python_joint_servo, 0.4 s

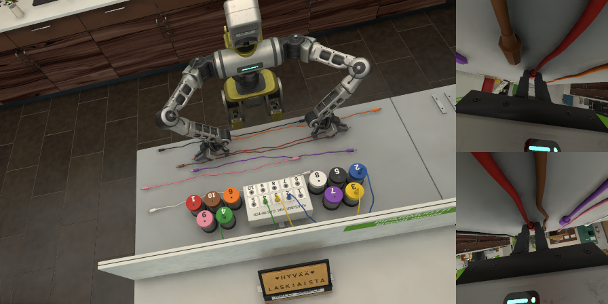R joints 96 37 -140 119 67 -100 -1, 322 -345 15, 0 -79 -62, 100 -1 0, 12. L joints 94 49 -137 118 56 -102 -13, 330 397 15, 1 79 -61, -100 2 1, 12. Torso joints 428. Base. Camera 1112 -72 1351, -50 -7 -86, 14 98 -17
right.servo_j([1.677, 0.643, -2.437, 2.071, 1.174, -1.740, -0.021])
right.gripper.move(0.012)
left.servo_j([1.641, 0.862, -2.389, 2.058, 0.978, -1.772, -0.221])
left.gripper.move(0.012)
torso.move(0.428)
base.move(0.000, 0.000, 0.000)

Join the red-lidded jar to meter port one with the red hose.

right.servo_j([1.840, 0.735, -2.340, 2.119, 1.285, -1.780, -0.080])
right.gripper.move(0.000)
left.servo_j([1.789, 0.936, -2.281, 2.109, 1.106, -1.819, -0.289])
left.gripper.move(0.000)
